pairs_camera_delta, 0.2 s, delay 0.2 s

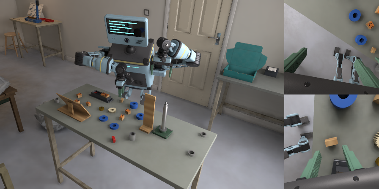R -158 -6 1617, -5 87 50, -21 48 -85, 50. L 125 -136 1429, -4 87 49, -97 -15 18, 110. Base. Camera 858, 5 -87 -49

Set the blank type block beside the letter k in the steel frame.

R: position x=+1 y=+28 z=+16 rotation rx=-0.5 ry=-1.5 rz=-0.7 | L: position x=+0 y=+0 z=+0 | base forward=+0 left=+0 turn_left=+0.0
